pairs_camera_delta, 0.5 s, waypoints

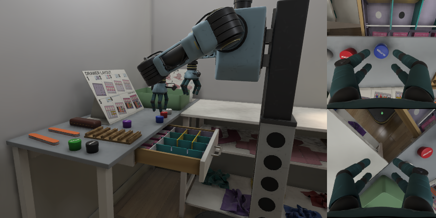R 165 -101 1247, -2 98 21, -92 7 -38, 46, tips 19 -31 131, 19 32 131, -19 31 131, -19 -31 131. L -20 -5 1087, -2 98 22, -37 19 -91, 46, tips 19 31 131, 19 -31 131, -19 -31 131, -19 31 131. Base. Camera 384, 2 -98 -21

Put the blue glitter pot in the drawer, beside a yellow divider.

R: thumb thumb_x=+0 thumb_y=+0 thumb_z=+0 index index_x=+0 index_y=+0 index_z=+0 middle middle_x=+0 middle_y=+0 middle_z=+0 ring ring_x=+0 ring_y=+0 ring_z=+0 | L: position x=-1 y=+44 z=+11 rotation rx=+0.0 ry=+0.0 rz=+0.1 grip=-14 thumb thumb_x=+0 thumb_y=-7 thumb_z=+0 index index_x=+0 index_y=+8 index_z=-1 middle middle_x=+0 middle_y=+7 middle_z=-1 ring ring_x=+0 ring_y=-8 ring_z=+0 | base forward=+0 left=+0 turn_left=+0.0
